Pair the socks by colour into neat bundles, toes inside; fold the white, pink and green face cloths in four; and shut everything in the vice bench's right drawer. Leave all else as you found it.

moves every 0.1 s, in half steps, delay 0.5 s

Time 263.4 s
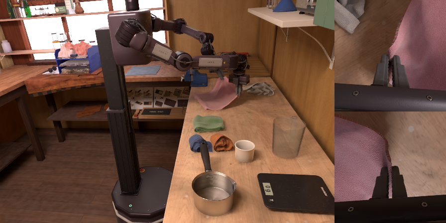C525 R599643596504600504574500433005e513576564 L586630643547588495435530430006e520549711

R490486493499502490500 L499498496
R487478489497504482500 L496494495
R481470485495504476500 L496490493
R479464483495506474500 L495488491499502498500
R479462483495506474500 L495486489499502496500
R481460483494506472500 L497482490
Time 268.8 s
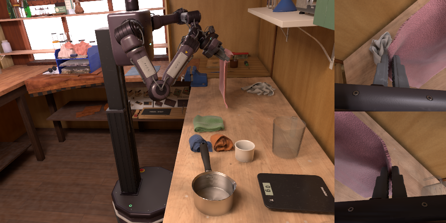C525 R576582572578562490535445424005e482600525 L583582625578562490447556436006e526533706

hold
hold
hold
hold
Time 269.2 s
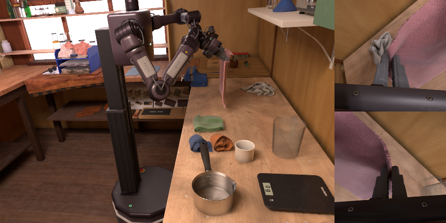C525 R576582572578562490535445424005e482600525 L583582625578562490447556436006e526533706

hold
hold
hold
hold
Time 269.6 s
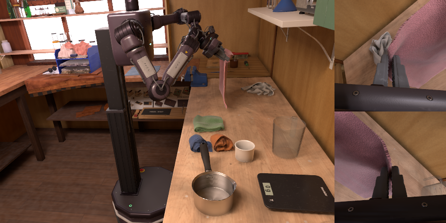C525 R576582572578562490535445424005e482600525 L583582625578562490447556436006e526533706

hold
hold
hold
hold
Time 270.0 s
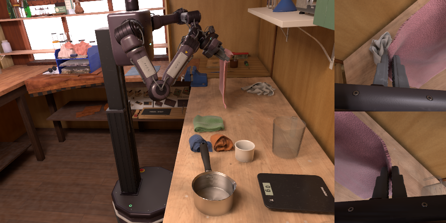C525 R576582572578562490535445424005e482600525 L583582625578562490447556436006e526533706

hold
hold
R496504499 L498504499
R496514501499502498500 L496514499499500498500
R494528502 L492528500
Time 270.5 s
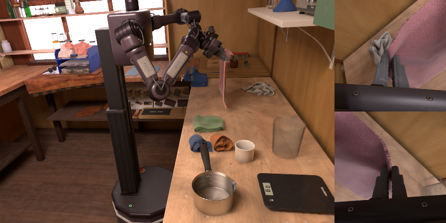C525 R576582572578562490535445424005e482600525 L583582625578562490447556436006e526533706

R490538501 L488538501
R478538502 L476538503
R466532503501500502500 L464532504501500502500
R460530505501500504500 L459528503501500504500
R458530506501500504500 L459528503501500504500
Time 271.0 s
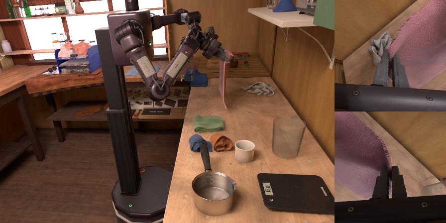C525 R576584572578562490534444424005e482600523 L583584626578561490448556436006e525534707

R460528505501500504500 L459528503501500504500
R462530504499500504500 L459530503501500504500e503506495
R462532504500502506500 L461530503502500506500
R461530503502502506500 L459528503502500506500
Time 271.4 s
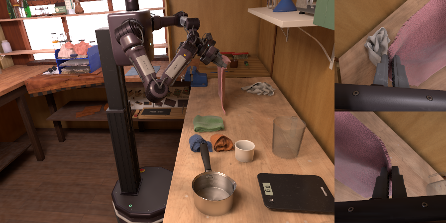C525 R572592573578562490534444424005e479597514 L579592626578562490447555436006e524538708

R458530506502500506500 L460530505502500506500e505504495
R458530506500500506500 L460530505500500508500e507490494
R460530505500500508500e482504495 L459530503500500508500e511484487
R462532504502500508500e481498493 L459530503502500508500e514486482
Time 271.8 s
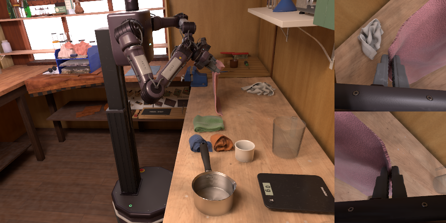C525 R563599574576564490536446424005e476595509 L570599627576564490446554436006e525540707

R462532504502500508500e485494490 L459530503502500508500e514486482
R460532505500500508500 L460532505502500508500e514488482
R460530505500500508500 L460530505500498508500e512488478
R460532505503500510500 L459530503500498508500e514490477
